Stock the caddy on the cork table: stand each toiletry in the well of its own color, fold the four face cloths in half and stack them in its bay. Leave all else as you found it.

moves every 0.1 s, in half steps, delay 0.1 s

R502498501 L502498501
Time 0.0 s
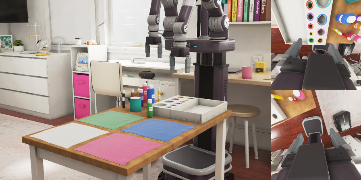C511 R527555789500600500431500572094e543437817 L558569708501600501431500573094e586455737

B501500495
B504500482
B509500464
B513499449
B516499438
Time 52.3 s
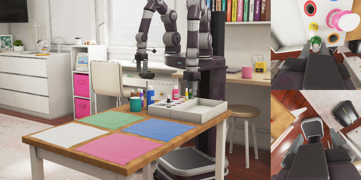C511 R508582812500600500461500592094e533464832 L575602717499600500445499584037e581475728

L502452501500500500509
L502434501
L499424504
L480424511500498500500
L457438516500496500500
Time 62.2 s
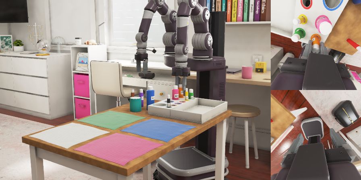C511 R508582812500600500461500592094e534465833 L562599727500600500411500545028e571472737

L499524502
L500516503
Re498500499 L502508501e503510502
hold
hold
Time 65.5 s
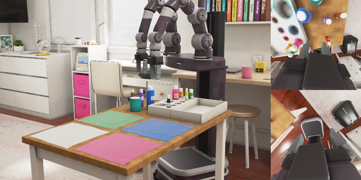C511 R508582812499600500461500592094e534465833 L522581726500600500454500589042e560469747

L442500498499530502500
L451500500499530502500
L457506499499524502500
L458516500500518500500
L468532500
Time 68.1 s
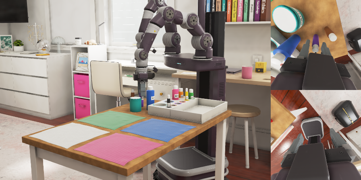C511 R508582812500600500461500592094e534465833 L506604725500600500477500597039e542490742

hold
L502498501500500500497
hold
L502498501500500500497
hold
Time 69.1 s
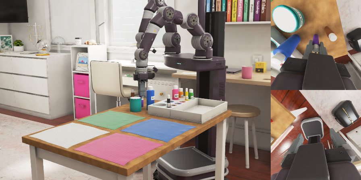C511 R508582812500600500461500592094e534465833 L506604725500600499477501597024e542489742

hold
hold
hold
L502490501
L502482501
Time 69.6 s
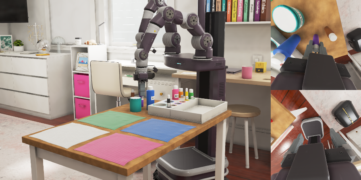C511 R508582812500600500461500592094e534465833 L506604725500600500477500597023e542490742

L502466501
L502452501
L502432501
L502420501
L500412500
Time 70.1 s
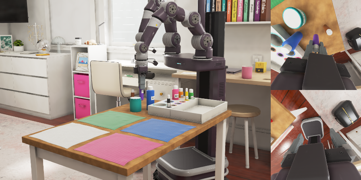C511 R508582812500600500461500592094e534465833 L506590725500600499477500597023e548480745

L502410501
L503406500
L508410496
L528426481
L550448464
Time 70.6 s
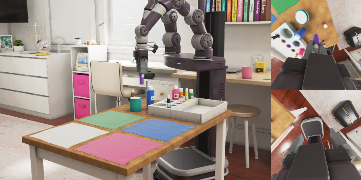C511 R508582812500600500461500592094e534465833 L507570724500600499478500597023e555470748

L565472453
L571490448
L574498444
L575500443
L574500444
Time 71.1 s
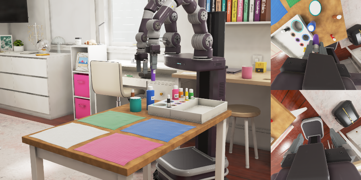C511 R508582812500600500461500592094e534465833 L525565709499600500478500597023e568464744

L575500446
L575498446
L574500444
L574504444
L571510448
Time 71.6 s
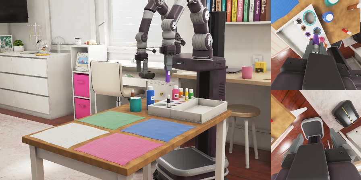C511 R508582812500600500461500592094e534465833 L544565695499600500478499597023e577464738

L559534458
L541560470
L522578483
L508582496
L502572501
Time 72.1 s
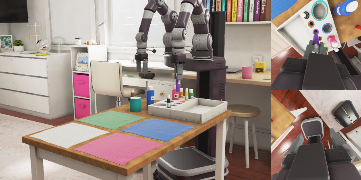C511 R508582812500600500461500592094e534465833 L553578688500600501478499597023e577468730

L500556503
L503538502
L502522501
L500508503
L500500503
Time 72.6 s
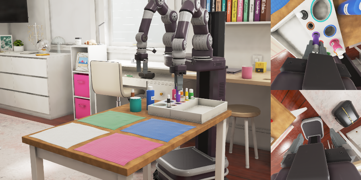C511 R508582812500600500461500592094e534465833 L553590688500600500477500597023e574476724

hold
hold
L502500501
L502504501
L502508501
L502510501
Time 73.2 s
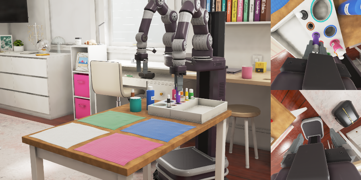C511 R508582812500600500461500592094e534465833 L553591688500600500477500597023e574477723

L500510503
L500510503
L500510503
L502514501
L502520501
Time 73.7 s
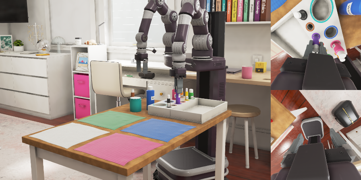C511 R508582812500600500461500592094e534465833 L553594688500600500477500597023e573478722

L500524503
L500524503
L500522503
L502516501
L502508501
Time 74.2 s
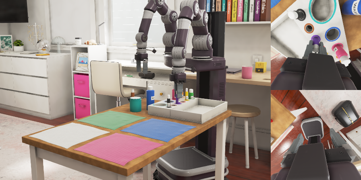C511 R508582812500600500461500592094e534465833 L553601688500600500477500597023e571483719

hold
hold
L500498503
hold
L500498503500500500512
hold
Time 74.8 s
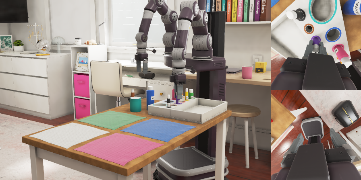C511 R508582812500600500461500592094e534465833 L553601688500600500477500597035e571484719

hold
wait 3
L502492501
L502482501
L500466503
L500452503500500500503
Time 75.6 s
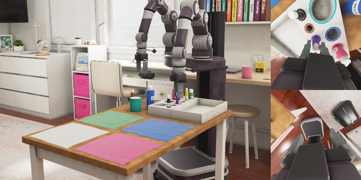C511 R508582812500600500461500592094e534465833 L553599688500600500477500597035e571483719

L500436503
L499426504
L485426514
L467436526500498500500
L449460537500492500500
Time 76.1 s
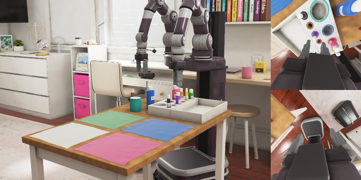C511 R508582812500600500461500592094e534465833 L550581690500600500477500597038e574471729

L438484546500486500500
L431496552502484501500
L430498553502486501500
L429498555502488501500
L426500556500488500500
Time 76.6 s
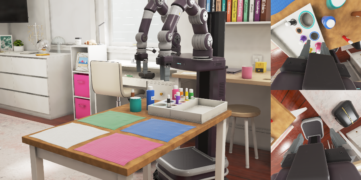C511 R508582812499600500461500592094e534465833 L533579703500600500465500594038e566470736

L426500556502488501500
L426498556500488503500
L427500554500488503500
L427500554502488501500
L427500554502488501500
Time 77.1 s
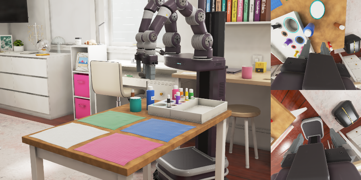C511 R508582812499600500461500592094e534465833 L514579717501600500455501589038e556473743

L427498554500488503500
L431500552500486503500
L435504550502486501500
L443522543502490501500
L456540535
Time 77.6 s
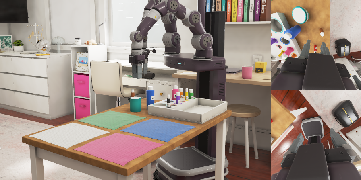C511 R508582812499600500461500592094e534465833 L496581729501600500445500584038e546479749

L473550520
L490548507
L500538503
L502522501499500502500
L502510501
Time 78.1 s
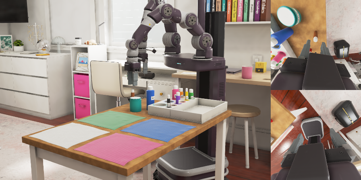C511 R508582812500600500461500592094e534465833 L493592732501600500445500583038e540486749

hold
hold
hold
L503502500
L501508498
L500516500
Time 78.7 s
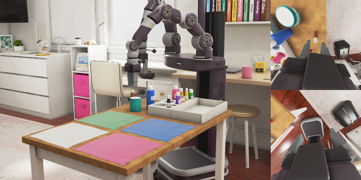C511 R508582812500600500461500592094e534465833 L493593732500600500445500583038e540486749

L502524501
L503534500
L503538500
L503536500
L500530500
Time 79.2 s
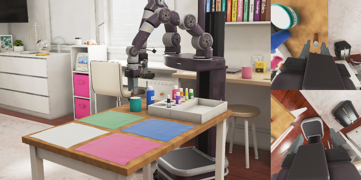C511 R508582812500600500461500592094e534465833 L493602731500600500445500583038e537492747

L502520501
L502512501
hold
hold
hold
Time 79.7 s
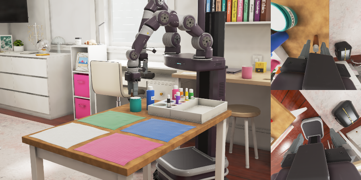C511 R508582812500600500461500592094e534465833 L493605731500600500445500583038e536495747

L502498501500502500497
hold
L502498501500500500497
L502498501500500500497
L502498501500500500497
L502498501500500500497
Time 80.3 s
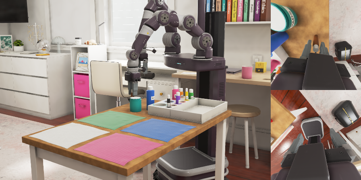C511 R508582812500600500461500592094e534465833 L493605732500600500445500584031e536495747

L502498501500500500497
L502498501500500500497
L502498501500500500497
L500498500499500502497
L500498500499500502497
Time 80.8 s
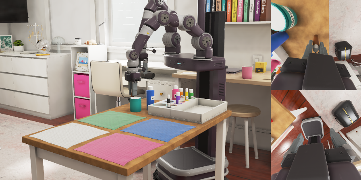C511 R508582812500600500461500592094e534465833 L493605732500600500445500584023e536495747

L502498501500500500497
L502498501500500500497
hold
L502498501500500500497
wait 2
L503490500
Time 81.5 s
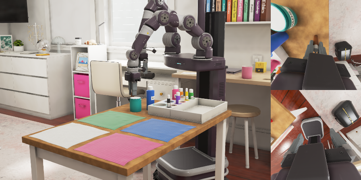C511 R508582812500600500461500592094e534465833 L493605732500600500445500584020e536495747

L503480500
L502464501
L502448501
L502430501
L502416501
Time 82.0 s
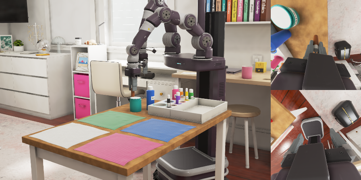C511 R508582812500600500461500592094e534465833 L493595731500600500445500584020e540487748

L502408501
L502404501
L507404497
L514412490
L532434469
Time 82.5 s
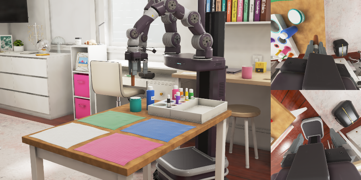C511 R508582812500600500461500592094e534465833 L494571731500600500445500584020e549475751

L550458450
L564480438
L566492434
L569498434
L569500434
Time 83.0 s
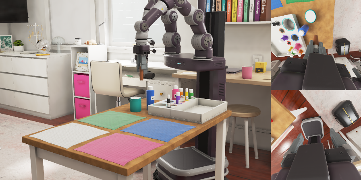C511 R508582812500600500461500592094e534465833 L507565717500600500445500584020e557470746

L569500434
L569500434
L569500434
L569498434
L567498433
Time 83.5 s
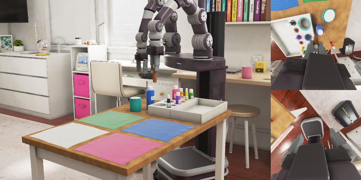C511 R508582812500600500461500592094e534465833 L527566698499600501445499584020e567468737

L567498433
L570500432
L568506435
L555530446
L541556460
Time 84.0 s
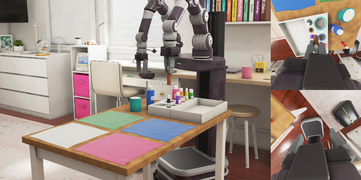C511 R508582812500600500461500592094e534465833 L543568681499600501445499584020e574470728

L524576480
L510582493
L503574500
L500560503
L500540503
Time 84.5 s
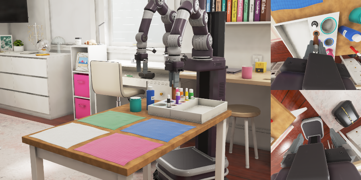C511 R508582812500600500461500592094e534465833 L546587678500600501445499584020e571480720

L500524503
hold
L500502503
L500498503
hold
hold
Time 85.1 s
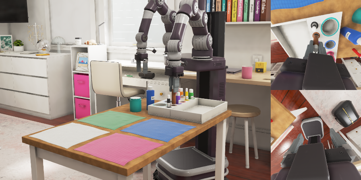C511 R508582812500600500461500592094e534465833 L546591678500600500445500584020e570482719

hold
L499500502
L499504502
L499506502
L499508502
L499508502
L500510503
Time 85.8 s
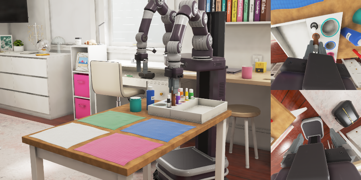C511 R508582812500600500461500592094e534465833 L545593678500600500445500584020e570483718

L500512503
L500514503
L500520503
L500524503
L502524501
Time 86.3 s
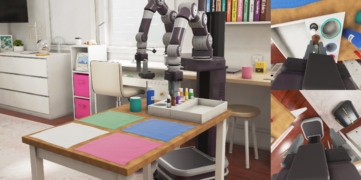C511 R508582812500600500461500592094e534465833 L545598678500600500445500584020e568487716

L502522501
L502516501
L500508503
L500502503
hold
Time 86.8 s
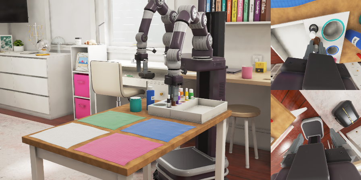C511 R508582812500600500461500592094e534465833 L545602678500600500445500584020e567489715

hold
hold
L502498501500500500511
hold
hold
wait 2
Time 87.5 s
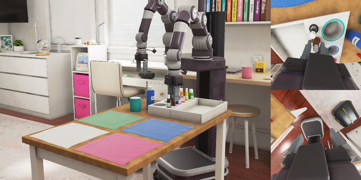C511 R508582812500600500461500592094e534465833 L546602678500600500445500584031e567489715

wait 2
L500490503
L500480503
L500462503
L500446503500500500505
L499430509
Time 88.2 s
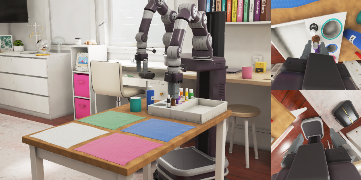C511 R508582812500600500461500592094e534465833 L545596678500600500445500584036e569485717

L496424519
L484444547
L474472575
L470490591
L470496594
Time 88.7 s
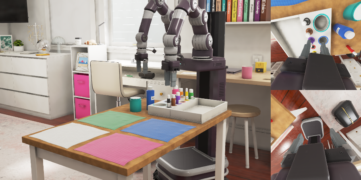C511 R508582812500600500461500592094e534465833 L541584692500600500445500584036e569474729

L470498594
L470500594
L470500594
L468500593
L469500596
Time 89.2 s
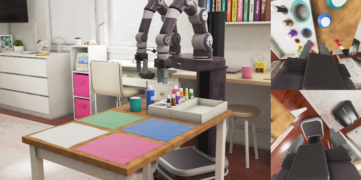C511 R508582812500600500461500592094e534465833 L533584715500600499445501584036e565470741

L470500594
L470500594
L468500593502498501500
L471506590
L473516584
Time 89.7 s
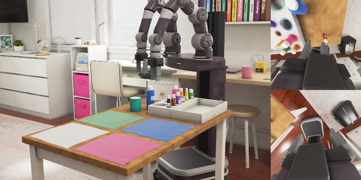C511 R508582812500600500461500592094e534465833 L525585738500600499445501583036e560469754

L483532559
L490542532
L498538513
L499526504
hold
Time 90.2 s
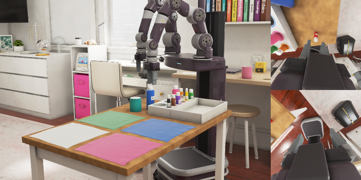C511 R508582812500600500461500592094e534465833 L522593747500600500445501583036e554473756

L502502501
hold
L502500501
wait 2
L502502501
L502508501
